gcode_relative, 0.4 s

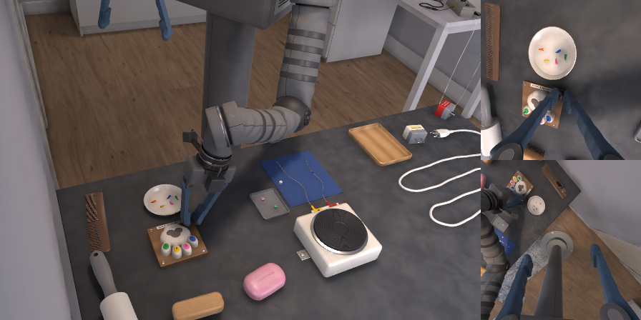R 416 0 348, 0 0 -100, 31 -95 0, 124. L 544 240 22, 20 -15 -97, -79 56 -25, 10. Camera 1079 591 773, -68 -32 -67, -50 86 9

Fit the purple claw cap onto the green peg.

T2 G91 G1 X-1.4 Y2.8 Z-1.2 A-1.9 B-3.0 C-0.1 S10.0
